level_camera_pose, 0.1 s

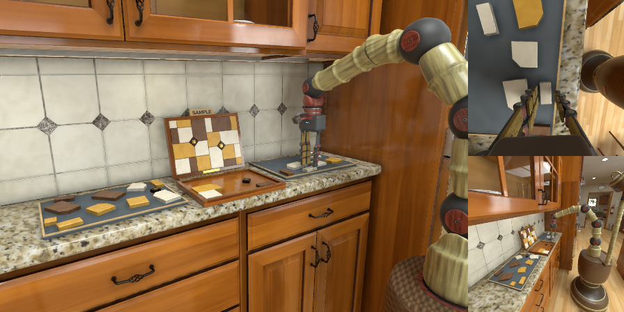R 291 301 1160, 0 100 0, 57 0 -82, 36. Base. Camera 351, 0 23 97, 100 2 0
R573575540500600500557500418036 B500500500

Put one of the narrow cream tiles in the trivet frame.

R573576540500600501557501418036
